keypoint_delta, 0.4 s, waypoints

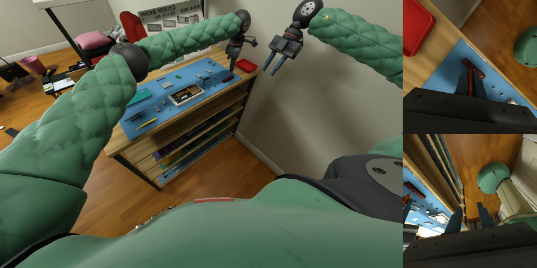R 302 348 572, -40 86 -31, 62 0 -79, 34. L 171 430 730, 1 100 1, -38 1 -93, 12. Base. Camera 505, 0 83 55, 100 0 0

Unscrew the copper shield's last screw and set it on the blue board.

R500500500 L501501503505500511496500490 B500500500
